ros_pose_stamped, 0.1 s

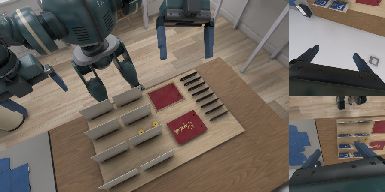R 400 -272 347, 0 0 -100, 0 100 0, 110. L 572 86 418, 70 -46 -54, 41 88 -23, 110. Base. Camera 750 -141 700, -45 23 -86, 58 81 -8
right_pose: {position: {x: 0.4000, y: -0.2716, z: 0.3465}, orientation: {x: 0.000, y: -1.000, z: 0.000, w: 0.000}}
right_gripper: {position: 0.1100}
left_pose: {position: {x: 0.5723, y: 0.0856, z: 0.4179}, orientation: {x: 0.136, y: 0.867, z: -0.199, w: 0.436}}
left_gripper: {position: 0.1100}
base: {forward: 0.0000, left: 0.0000, turn_left: 0.000}

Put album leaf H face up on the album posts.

right_pose: {position: {x: 0.4002, y: -0.2717, z: 0.3472}, orientation: {x: 0.000, y: -1.000, z: 0.000, w: 0.000}}
left_pose: {position: {x: 0.5346, y: 0.1141, z: 0.3825}, orientation: {x: -0.032, y: 0.937, z: -0.212, w: 0.276}}
base: {forward: -0.0001, left: 0.0000, turn_left: 0.000}
